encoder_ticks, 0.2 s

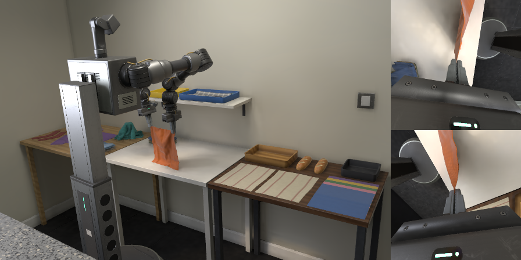R joints 98 17 -127 130 -57 -19 113, 375 -158 1047, 6 3 -100, 99 -13 6, 2. L joints 87 15 -108 119 -67 -15 93, 403 69 1047, 4 -15 -99, -99 12 -6, 2. Torso joints 938. Base. Camera -1066 -1552 1645, 73 62 -29, 63 -77 -6
3168,2239,602,3531,1400,1834,3339,2,3035,2220,824,3397,1284,1872,3110,2,938,0,0,2048

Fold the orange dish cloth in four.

3163,2261,606,3487,1412,1864,3278,0,3030,2222,827,3349,1292,1895,3065,0,938,0,0,2048
